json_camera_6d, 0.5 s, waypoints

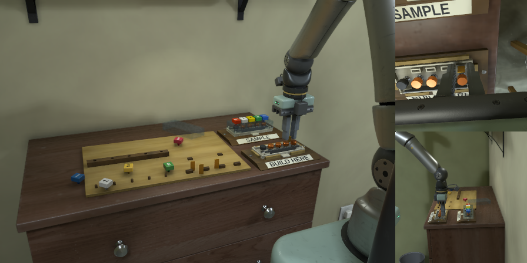R 275 10 998, -1 92 38, 93 -13 34, 17. Base. Camera 433, 2 -92 -38
{"arm": {"position": [0.275, 0.010, 0.998], "rotation": [-0.368, -0.358, 0.858, 0.930, -0.131, 0.344], "gripper": 0.017}, "base": [0.000, 0.000, 0.000]}

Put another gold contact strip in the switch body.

{"arm": {"position": [0.273, 0.000, 0.992], "rotation": [-0.368, -0.358, 0.858, 0.930, -0.131, 0.344], "gripper": 0.015}, "base": [0.000, 0.000, 0.000]}
